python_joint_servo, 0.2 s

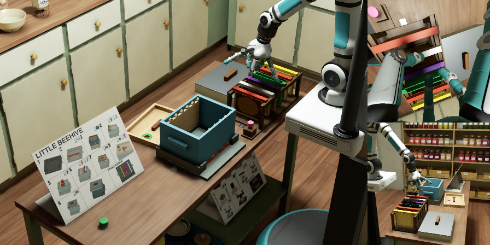R joints 10 0 136 10 32 51, 462 -48 216, 24 5 -97, 35 -93 4, 38, tips 0 -27 147, 112 -37 129, 16 21 146, -16 22 147, -113 -37 129. Torso joints 690. Base. Camera -604 1850 1488, 49 -65 -58, -80 -60 0
arm.servo_j([0.177, -0.009, 2.372, 0.174, 0.559, 0.890])
arm.gripper.move(0.038)
arm.move_thumb(0.000, -0.027, 0.147)
arm.move_index(0.112, -0.037, 0.129)
arm.move_middle(0.016, 0.021, 0.146)
arm.move_ring(-0.016, 0.022, 0.147)
arm.move_little(-0.113, -0.037, 0.129)
torso.move(0.690)
base.move(0.000, 0.000, 0.000)

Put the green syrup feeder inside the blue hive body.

arm.servo_j([0.264, 0.049, 2.309, 0.105, 0.654, 0.994])
arm.move_thumb(0.000, -0.028, 0.146)
arm.move_little(-0.113, -0.036, 0.129)
